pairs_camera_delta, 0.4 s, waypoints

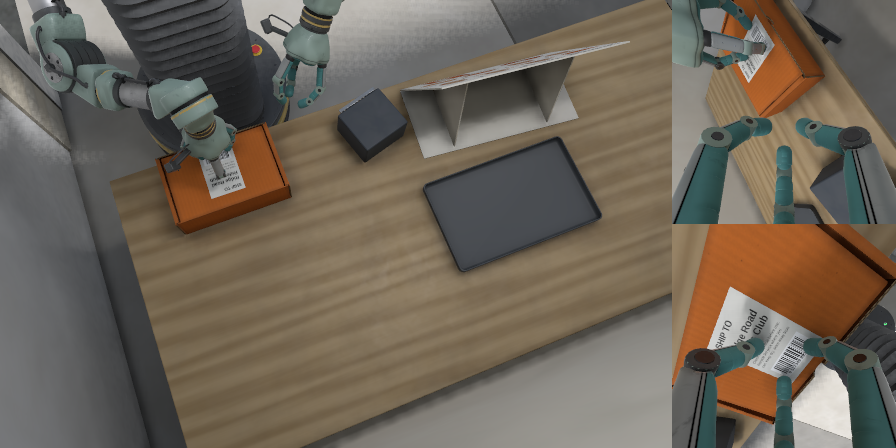R -257 -143 1128, -2 27 96, -35 -90 24, 48, tips 0 -32 147, 27 16 147, -28 16 146. L -91 -263 1085, -33 74 58, -24 -66 71, 30, tips 0 23 147, 20 -12 146, -20 -11 147. Base. Camera 1956, 2 -27 -96

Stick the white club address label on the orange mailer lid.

R: position x=+10 y=+16 z=-23 rotation rx=-0.8 ry=+8.1 rz=+27.8 grip=+1 thumb thumb_x=+0 thumb_y=+0 thumb_z=+0 index index_x=+0 index_y=+0 index_z=+0 middle middle_x=+0 middle_y=+0 middle_z=+0 | L: position x=+0 y=-1 z=-1 rotation rx=-0.1 ry=+0.0 rz=+0.0 grip=+1 index index_x=+0 index_y=+0 index_z=+0 middle middle_x=+0 middle_y=-1 middle_z=+0 | base forward=+0 left=+0 turn_left=+0.0
